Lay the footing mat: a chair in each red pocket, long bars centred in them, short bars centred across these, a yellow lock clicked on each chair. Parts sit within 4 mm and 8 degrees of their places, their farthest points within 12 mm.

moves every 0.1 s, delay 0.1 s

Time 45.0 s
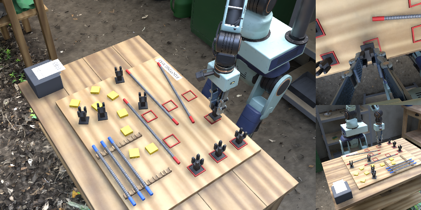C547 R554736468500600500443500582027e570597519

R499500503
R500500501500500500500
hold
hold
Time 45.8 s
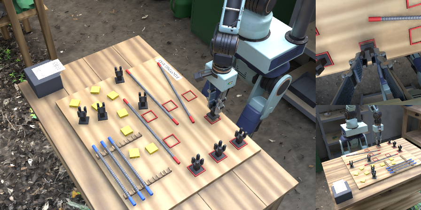C547 R553740470500600500442500581027e569597518

R499508500
R500506500
hold
hold
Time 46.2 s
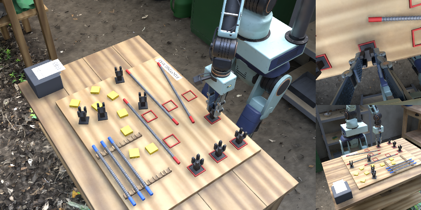C547 R553743470500600500442500582027e567599516

R500501500
hold
R500501500500500500517
hold
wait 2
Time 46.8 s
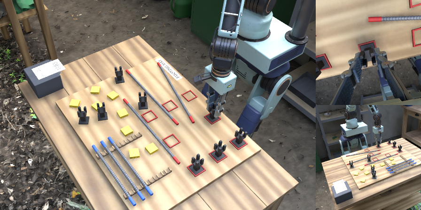C547 R553743470500600500442500582034e567599516

R500499500
R500493500
R500485500
R498473501
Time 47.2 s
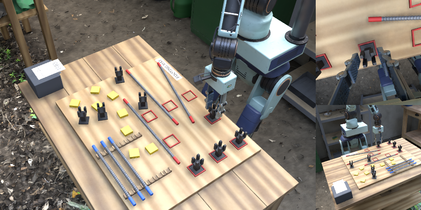C547 R553742470500600500442500581044e568599516

R494467501500501500500
R487471503500503500500
R478481505500505500500
R465493508500508499500
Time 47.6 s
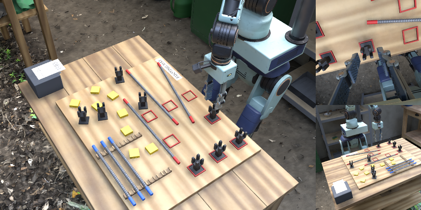C547 R550729470500600499444500583044e573594525

R454501510500511500500
R449505512501512500500e475508499
R447505512501512500503
R446504513500512500500
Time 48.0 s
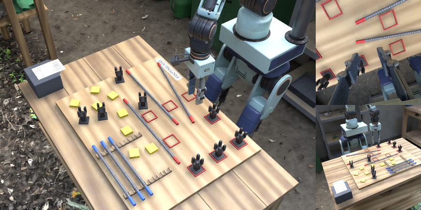C547 R532728474500600500456500590044e566596526

R448504513500512501500
R448504512500512501500
R451504511500511501500
R457504510500510501500
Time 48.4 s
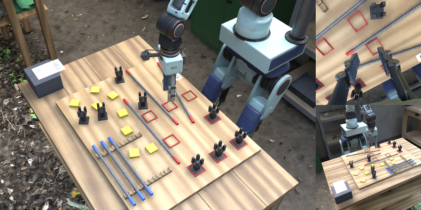C547 R509730479501600500474500596047e554601525

R463503509500508501500
R470502507500505501500
R477502505500503501500
R484502503500502501500
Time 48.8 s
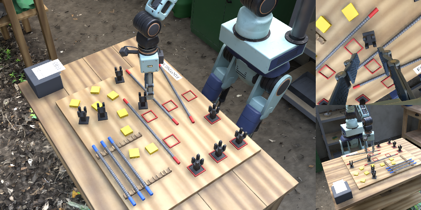C547 R492732482501600500485500599047e546606524

R491501502
R497500501
hold
hold
